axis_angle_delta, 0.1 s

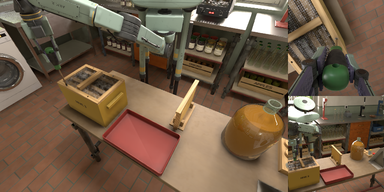R 560 -465 364, 0 1 -100, 59 -80 0, 31. Base. Camera 1078 -5 686, -70 -9 -71, -12 99 -1

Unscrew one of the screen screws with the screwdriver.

position: 0.0 0.0 -0.3; rotation: 0.01 0.00 1.00 27.6; gripper: 1.5
base: 0.0 0.0 0.0
